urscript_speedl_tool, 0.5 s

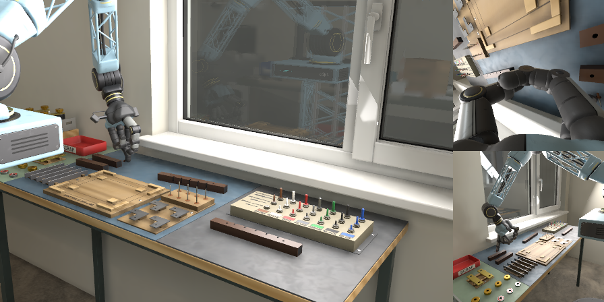R -298 438 1497, 38 82 -42, -47 57 67, 14, tips 0 -19 158, 30 -25 119, 0 18 160, -30 127 155. Camera 509, 1 27 96, 100 -2 0

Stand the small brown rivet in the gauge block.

speedl(in_tool([0.010, 0.004, -0.010, 0.00, 0.00, 0.00]), a=5)
rq_move(233)
set_thumb([0.000, 0.000, 0.000])
set_index([0.000, 0.000, 0.000])
set_middle([0.000, 0.000, 0.000])
set_ring([0.000, 0.000, 0.000])
